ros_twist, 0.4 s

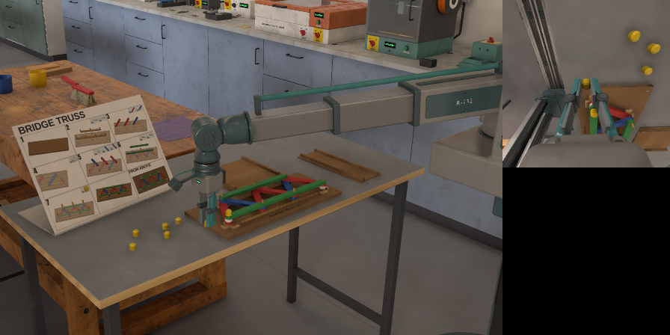R 433 741 65, 0 0 -100, 100 -1 0, 15. Base. Camera -697 1589 790, 69 -61 -38, -66 -75 1

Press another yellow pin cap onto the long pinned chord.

twist: {linear: {x: 0.015, y: -0.212, z: 0.039}, angular: {x: 0.00, y: 0.00, z: 0.00}}
gripper: {position: 0.000}
cmd_vel: {linear: {x: 0.000, y: 0.000}, angular: {z: 0.000}}
